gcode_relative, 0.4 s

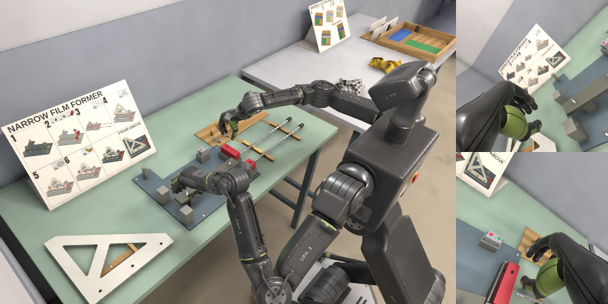R 572 98 127, -1 0 -100, 99 -11 -1, 34, tips 15 22 124, 24 72 125, 6 71 125, -10 40 66, -21 39 59. L 416 451 189, 33 18 -93, -94 -3 -34, 18, tips 15 -30 124, 21 -63 125, 4 -63 126, -12 -64 122, -28 -66 110. Base. Camera -131 895 980, 49 -56 -67, -72 -69 5

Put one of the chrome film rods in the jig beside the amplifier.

T1 G91 G1 X-3.9 Y-45.7 Z-4.6 A6.0 B-0.2 C0.7 S27.8
T1 M100 (thumb) 0.4 6.3 -0.6
T1 M100 (index) -0.5 -2.6 -0.5
T1 M100 (middle) 0.7 -2.0 -0.5
T2 G91 G1 X17.1 Y-58.2 Z-16.4 A-2.5 B0.8 C-1.2 S18.0
